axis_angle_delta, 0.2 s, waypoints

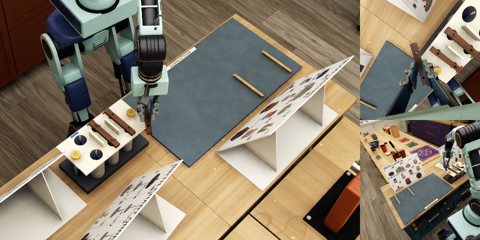R 529 -161 175, 0 0 -100, -50 -87 0, 15. Base. Camera 1296 -801 1539, -41 42 -81, 62 78 9

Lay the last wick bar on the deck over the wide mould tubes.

position: -0.9 -4.4 1.0; rotation: 0.00 0.00 1.00 8.5; gripper: 1.0
base: 0.0 0.0 0.0
